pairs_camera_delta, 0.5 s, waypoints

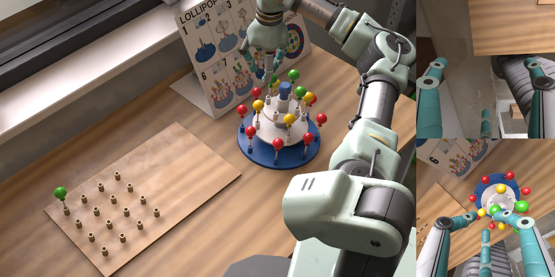R 133 -162 1355, 0 67 74, 90 32 -29, 34, tips 0 -25 147, 22 13 146, -22 13 146. L -256 332 758, 1 67 74, 31 -71 64, 142, tips 0 82 147, 71 -41 147, -71 -41 147. Base. Camera 1887, 0 -67 -74

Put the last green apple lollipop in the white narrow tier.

R: position x=-183 y=+89 z=-49 rotation rx=-0.1 ry=+0.1 rz=-0.1 grip=-1 thumb thumb_x=+0 thumb_y=+0 thumb_z=+0 index index_x=+0 index_y=+0 index_z=+0 middle middle_x=+0 middle_y=+0 middle_z=+0 | L: position x=-1 y=+0 z=+0 rotation rx=+0.1 ry=+0.0 rz=+0.0 | base forward=+0 left=+0 turn_left=+0.0
